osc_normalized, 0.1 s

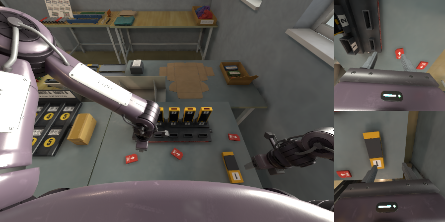R 238 -406 967, 0 0 -100, 5 -100 0, 71. L 347 118 977, 9 21 -97, -100 6 -8, 68. Base. Head 0 54. Camera 126 -4 1553, 59 0 -81, 0 -100 0

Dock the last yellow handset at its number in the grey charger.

[0.002, 0.004, 0.001, 0.000, 0.000, 0.000, -0.29, -0.059, 0.029, -0.089, 0.040, 0.026, -0.148, -0.23, 0.000, 0.000, 0.000, 0.000, 0.000]
